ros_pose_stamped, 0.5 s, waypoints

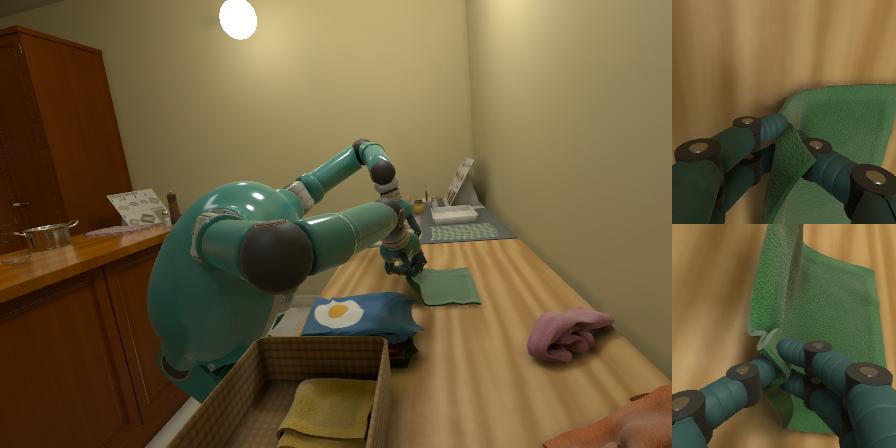R 463 -28 864, 12 70 -70, 94 14 31, 0, tips 0 -12 145, 12 3 146, -12 3 147. L 455 164 864, 24 -1 -97, 97 -1 24, 0, tips 0 7 146, 12 -6 148, -12 -5 147. Base. Camera 512 -887 1156, -24 95 -18, 97 22 -12
right_pose: {position: {x: 0.4635, y: -0.0277, z: 0.8642}, orientation: {x: -0.557, y: -0.736, z: -0.344, w: 0.176}}
right_gripper: {position: 0.0000}
right_thumb: {thumb_x: 0.0000, thumb_y: -0.0121, thumb_z: 0.1449}
right_index: {index_x: 0.0115, index_y: 0.0031, index_z: 0.1462}
right_middle: {middle_x: -0.0115, middle_y: 0.0027, middle_z: 0.1468}
left_pose: {position: {x: 0.4554, y: 0.1645, z: 0.8640}, orientation: {x: 0.707, y: 0.697, z: 0.082, w: 0.087}}
left_gripper: {position: 0.0000}
left_thumb: {thumb_x: 0.0000, thumb_y: 0.0071, thumb_z: 0.1461}
left_index: {index_x: 0.0115, index_y: -0.0057, index_z: 0.1478}
left_middle: {middle_x: -0.0115, middle_y: -0.0052, middle_z: 0.1470}
base: {forward: 0.0000, left: 0.0000, turn_left: 0.000}

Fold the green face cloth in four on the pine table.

right_pose: {position: {x: 0.4933, y: -0.0280, z: 0.8678}, orientation: {x: -0.665, y: -0.649, z: -0.295, w: 0.223}}
right_thumb: {thumb_x: 0.0000, thumb_y: 0.0033, thumb_z: 0.1378}
right_index: {index_x: 0.0115, index_y: -0.0083, index_z: 0.1405}
right_middle: {middle_x: -0.0115, middle_y: -0.0101, middle_z: 0.1404}
left_pose: {position: {x: 0.4838, y: 0.1654, z: 0.8672}, orientation: {x: 0.708, y: 0.701, z: 0.057, w: 0.064}}
left_thumb: {thumb_x: 0.0000, thumb_y: -0.0110, thumb_z: 0.1368}
left_index: {index_x: 0.0115, index_y: 0.0088, index_z: 0.1409}
left_middle: {middle_x: -0.0115, middle_y: 0.0088, middle_z: 0.1405}
base: {forward: 0.0000, left: -0.0002, turn_left: 0.000}
